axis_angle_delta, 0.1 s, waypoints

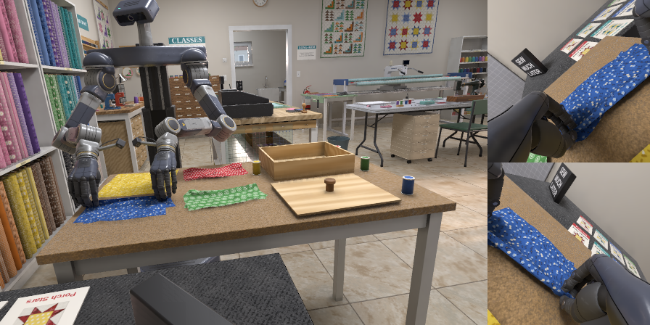R 620 -134 21, 17 2 -99, 98 10 17, 0, tips 15 38 123, 21 51 126, 4 51 125, -13 47 122, -28 49 109. L 619 65 21, 17 -2 -99, -98 10 -17, 0, tips 15 -43 123, 21 -55 125, 4 -54 124, -12 -50 121, -27 -52 109. Base. Camera 1497 207 360, -95 14 -28, 16 99 -5

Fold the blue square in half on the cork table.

right position: 0.0 0.0 0.0; gripper: 1.0; thumb: 0.1 -0.7 0.0; index: 0.0 1.0 0.0; middle: 0.0 1.2 0.1; ring: 0.0 1.3 0.1; little: -0.1 1.2 0.1
left position: -0.1 0.1 0.0; rotation: 0.74 0.67 0.12 0.1; gripper: 1.1; thumb: 0.0 1.1 0.1; index: 0.0 -0.8 0.0; middle: 0.0 -1.0 0.1; ring: -0.1 -1.2 0.1; little: -0.1 -1.1 0.1
base: 0.0 0.0 0.0
